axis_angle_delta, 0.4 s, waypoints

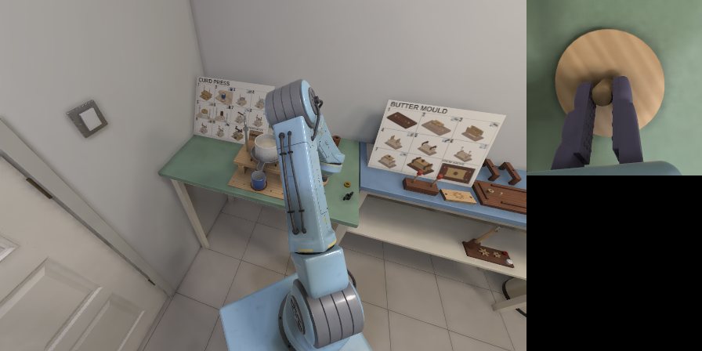R 493 -317 35, 42 -27 -87, -55 -83 -1, 15. Base. Head -23 46. Camera 14 153 677, 64 -27 -72, -39 -92 0

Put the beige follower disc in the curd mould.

position: 0.0 0.0 0.5; rotation: -0.26 0.48 0.84 0.1; gripper: 0.0
base: 0.0 0.0 0.0
